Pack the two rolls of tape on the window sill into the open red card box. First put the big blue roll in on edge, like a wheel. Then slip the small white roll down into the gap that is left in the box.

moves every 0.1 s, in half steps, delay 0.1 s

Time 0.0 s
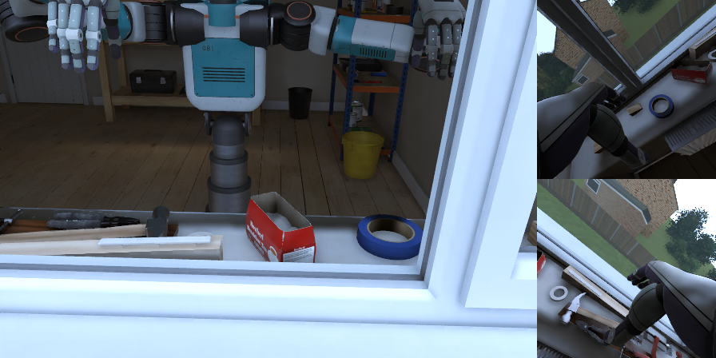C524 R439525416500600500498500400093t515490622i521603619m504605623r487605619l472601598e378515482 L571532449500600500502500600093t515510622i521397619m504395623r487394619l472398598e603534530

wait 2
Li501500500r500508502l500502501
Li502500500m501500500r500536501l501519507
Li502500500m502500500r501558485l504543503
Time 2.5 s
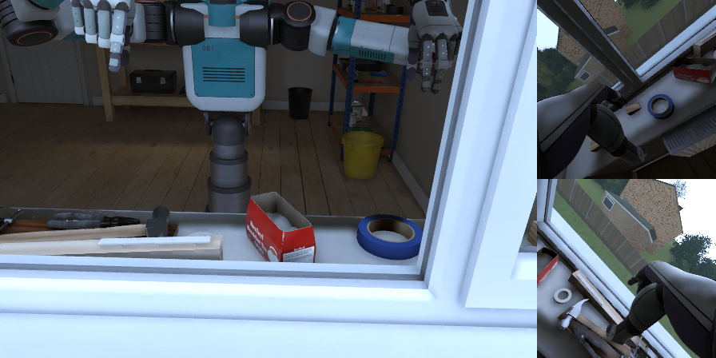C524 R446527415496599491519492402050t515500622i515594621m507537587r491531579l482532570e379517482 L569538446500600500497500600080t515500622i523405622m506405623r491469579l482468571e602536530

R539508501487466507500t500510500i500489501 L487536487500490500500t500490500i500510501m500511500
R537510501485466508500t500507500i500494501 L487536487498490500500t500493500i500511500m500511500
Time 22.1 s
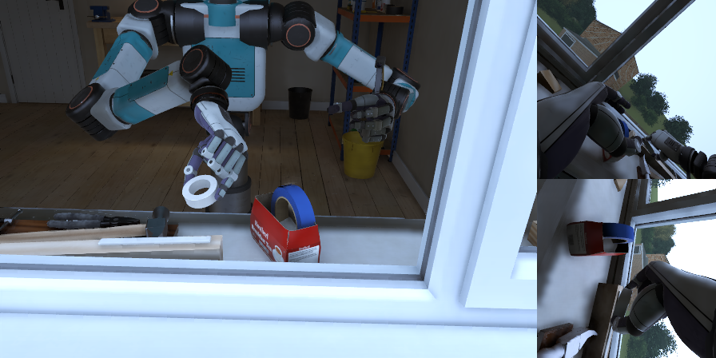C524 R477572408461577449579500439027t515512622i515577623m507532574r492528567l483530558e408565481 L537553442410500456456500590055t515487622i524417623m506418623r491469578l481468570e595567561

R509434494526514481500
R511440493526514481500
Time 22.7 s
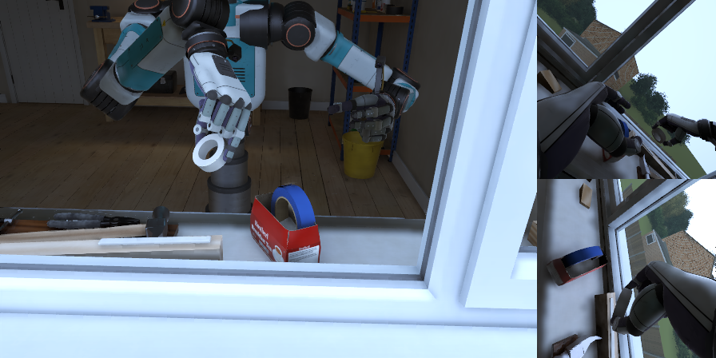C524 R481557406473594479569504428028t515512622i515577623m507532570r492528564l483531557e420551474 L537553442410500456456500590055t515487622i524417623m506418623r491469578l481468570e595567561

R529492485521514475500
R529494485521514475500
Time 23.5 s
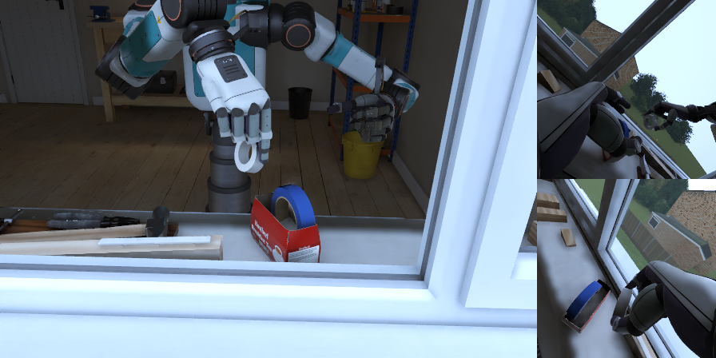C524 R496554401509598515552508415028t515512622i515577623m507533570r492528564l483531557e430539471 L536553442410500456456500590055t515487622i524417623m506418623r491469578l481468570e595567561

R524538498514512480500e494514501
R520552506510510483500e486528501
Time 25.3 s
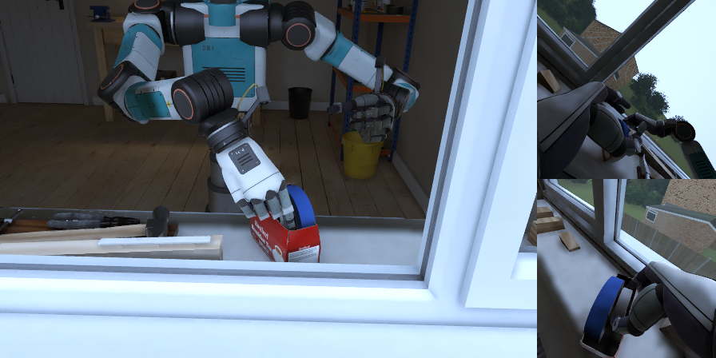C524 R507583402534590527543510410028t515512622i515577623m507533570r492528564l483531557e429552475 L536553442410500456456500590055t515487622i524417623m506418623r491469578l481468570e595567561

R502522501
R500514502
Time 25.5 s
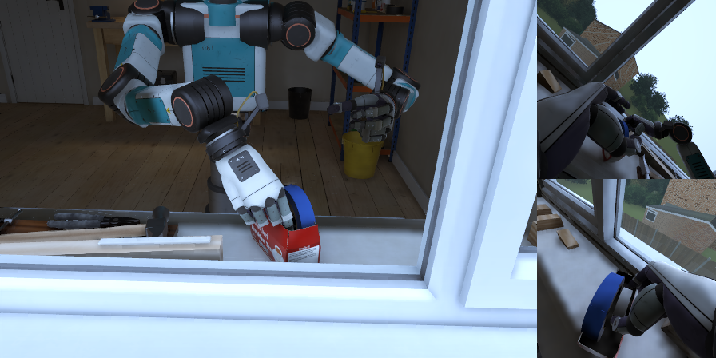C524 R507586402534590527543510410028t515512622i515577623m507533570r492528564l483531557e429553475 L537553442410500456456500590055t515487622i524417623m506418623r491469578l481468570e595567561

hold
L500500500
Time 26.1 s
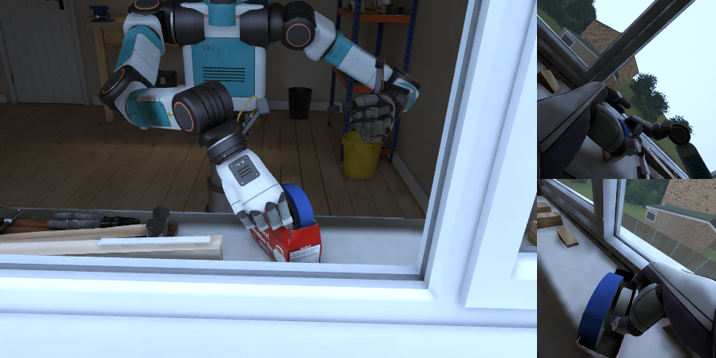C524 R507587402534590527543510410028t515512622i516577623m507533570r492528564l483531557e429554475 L537553442410500456456500590055t515487622i524417623m506418623r491469578l481468570e595567561

Ri500501500r499500500l500500501
Rt500499500r499500500l500500501
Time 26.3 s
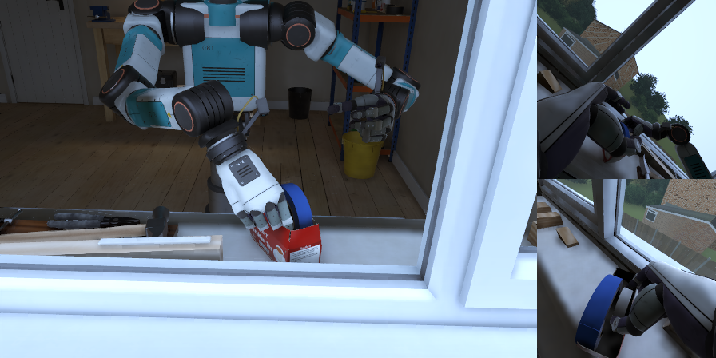C524 R507587402534590527543510410030t515511623i515579623m507533570r492528564l482531556e429554475 L537553442410500456456500590055t515487622i524417623m506418623r491469578l481468570e595567561

Rt500499500i501500500r500500501l501500500
Rt500498500i500501500r501500500
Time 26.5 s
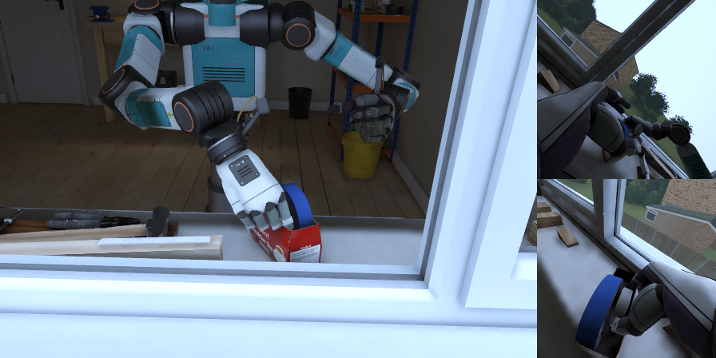C524 R507587402534590527543510410031t515510623i515579623m507533570r492528565l482531557e429554475 L537553442410500456456500590055t515487622i524417623m506418623r491469578l481468570e595567561

Rt500495500i500506500m500500502r500500501l501500501
Rt500495499i499509499m500500507r500500503l500500506
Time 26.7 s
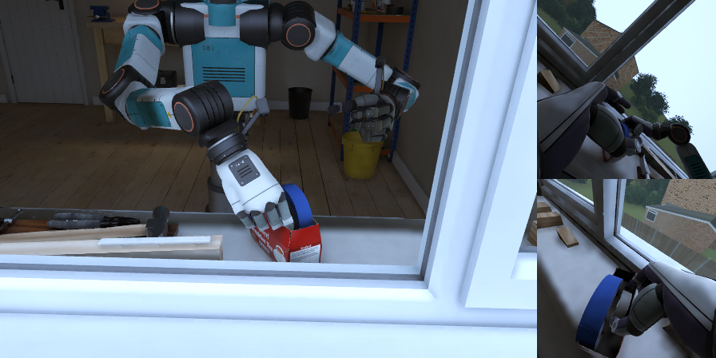C524 R507587402534590527543510410032t515509623i516580623m507533570r493528565l483531557e429554475 L537553442410500456456500590055t515487622i524417623m506418623r491469578l481468570e595567561

Rt500497499i499509499m499503514r499502509l500499507
Rt500500499i499507499m499503511l500501509
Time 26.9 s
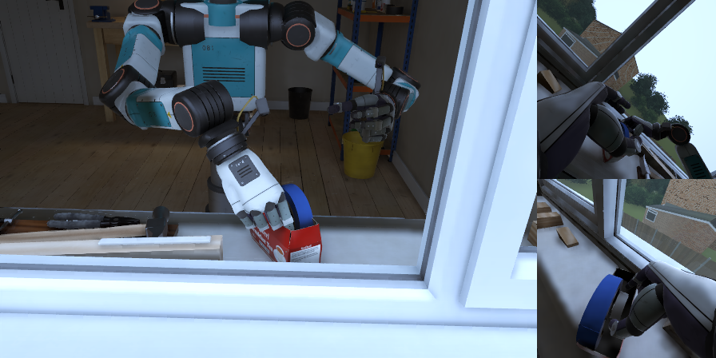C524 R507587402534590527543510410039t515506622i515586623m507532574r492528567l483531560e429554475 L537553442410500456456500590055t515487622i524417623m506418623r491469578l481468570e595567561

R496486499t500502500m500503509r499501505l500501504
R491466498t500501500i500505499m500504509r500501503l500501503
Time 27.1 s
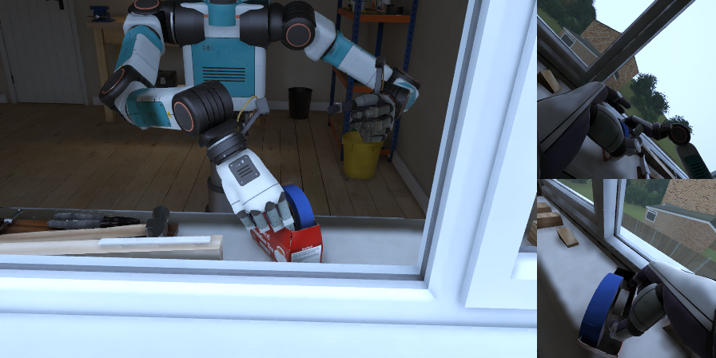C524 R507587402534590527543510410042t515506622i515590622m506535582r492530573l483531565e429554475 L537553442410500456456500590055t515487622i524417623m506418623r491469578l481468570e595567561

R484448500t500495500i500507498r500501503l500501502
R475440508t500491500m500501502r500501503
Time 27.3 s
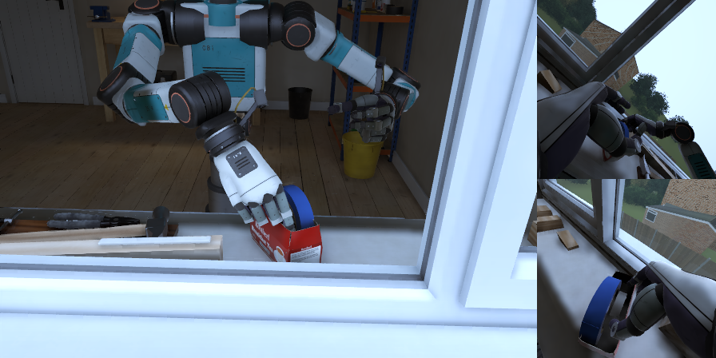C524 R506583402534590527543510410043t515506622i515593622m506537587r492530575l482531566e428553475 L537553442410500456456500590055t515487622i524417623m506418623r491469578l481468570e595567561

R469436516t500489500i501506498m500499498l500501504
R464432521t500489500i501507498l500501504
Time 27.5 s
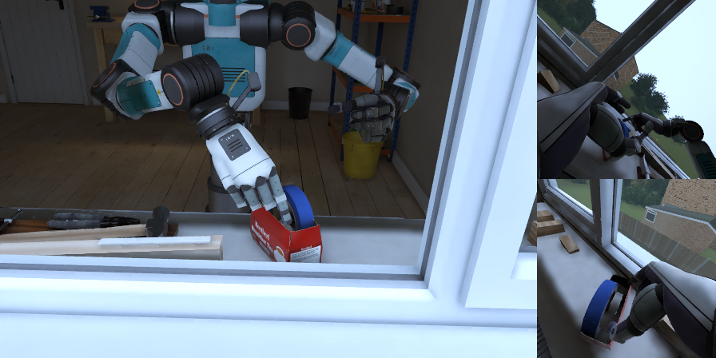C524 R503576403534590526543510410052t515500622i515597620m506537589r492531577l482532567e426551474 L537553442410500456456500590055t515487622i524417623m506418623r491469578l481468570e595567561

R462432523t500492500
R460432524t500495500
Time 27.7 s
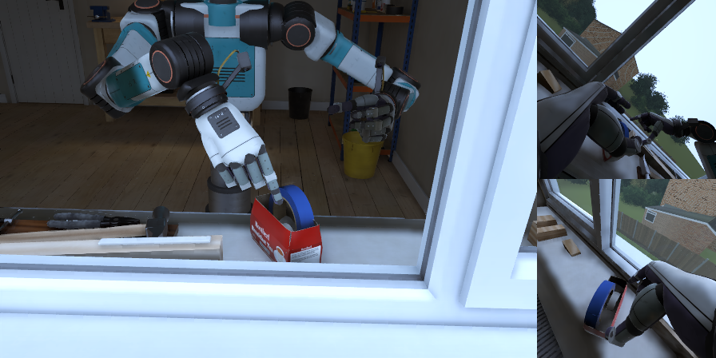C524 R498568406534590526542510410060t515494622i516601619m506537587r492531578l482532570e421550474 L537553442410500456456500590055t515487622i524417623m506418623r491469578l481468570e595567561

R471450517
R488478509
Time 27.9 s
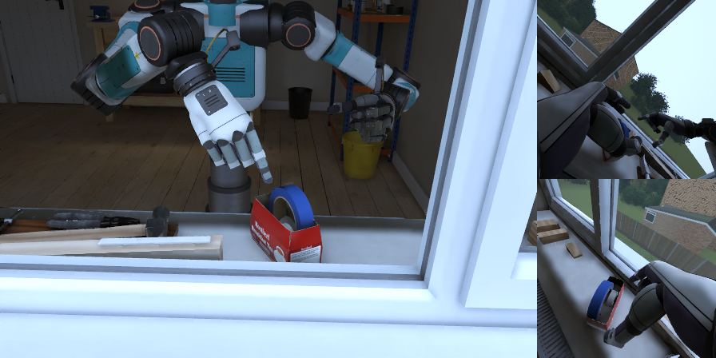C524 R494561408535590526542510410064t515491622i516603619m506536587r492531578l482532570e416549473 L537553442410500456456500590055t515487622i524417623m506418623r491469578l481468570e595567561

R499496502
hold
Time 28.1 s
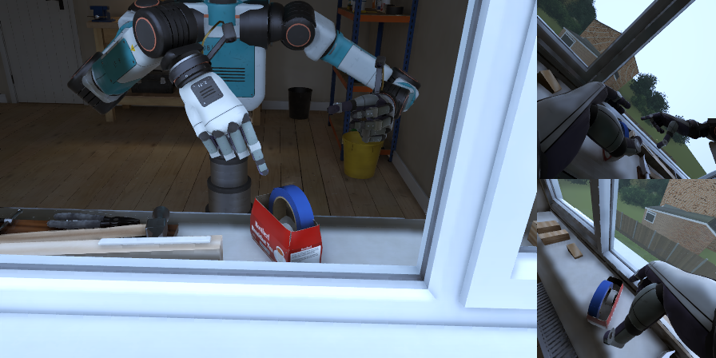C524 R494560409534590526542510410065t515490622i516603619m506536587r492531578l482532570e415548473 L537553442410500456456500590055t515487622i524417623m506418623r491469578l481468570e595567561

hold
hold
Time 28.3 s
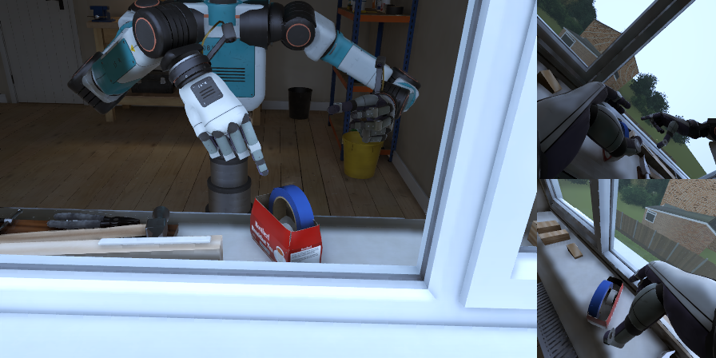C524 R494560408534590527543510410065t515490622i516603619m506536587r492531578l482532570e415548473 L537553442410500456456500590055t515487622i524417623m506418623r491469578l481468570e595567561

hold
hold
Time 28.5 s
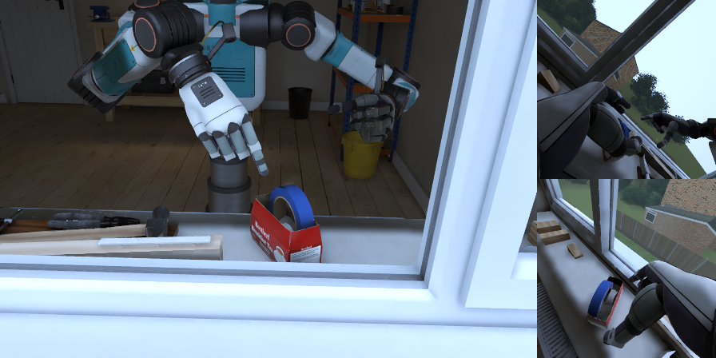C524 R494560408534590527543510410065t515490622i516603619m506536587r492531578l482532570e415548473 L537553442410500456456500590055t515487622i524417623m506418623r491469578l481468570e595567561

hold
hold
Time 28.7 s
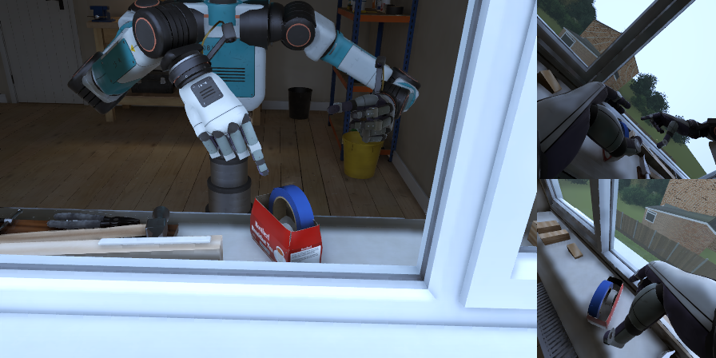C524 R494560408534590527543510410065t515490622i516603619m506536587r492531578l482532570e415548473 L537553442410500456456500590055t515487622i524417623m506418623r491469578l481468570e595567561

hold
hold
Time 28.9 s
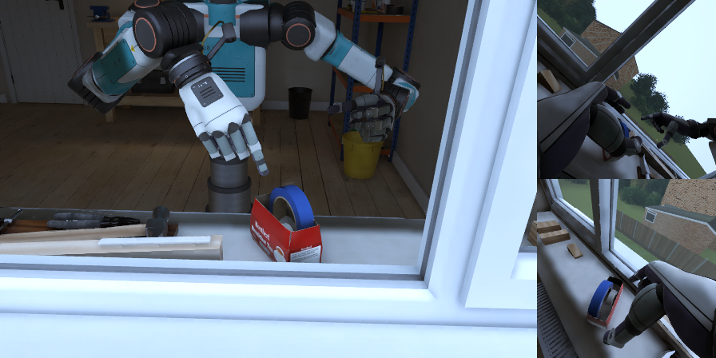C524 R494560408534590527543510410065t515490622i516603619m506536587r492531578l482532570e415548473 L537553442410500456456500590055t515487622i524417623m506418623r491469578l481468570e595567561

done
